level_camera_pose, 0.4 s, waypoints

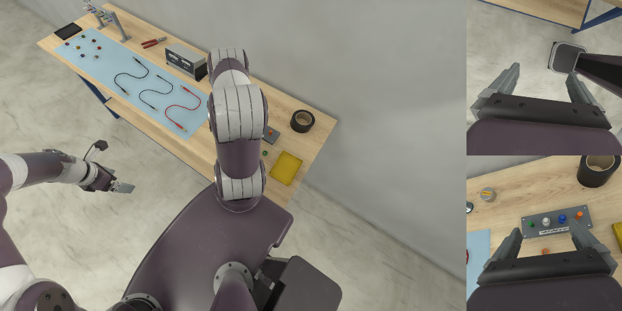R 73 754 555, 41 71 57, 80 1 -59, 94. L -385 648 220, 18 97 16, 83 -6 -56, 94. Camera 881, 0 90 44, 100 0 0
R518688389541571557580501441094 L404662305518597516583494444094

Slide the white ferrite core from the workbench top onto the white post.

R518688388541571557580501440094
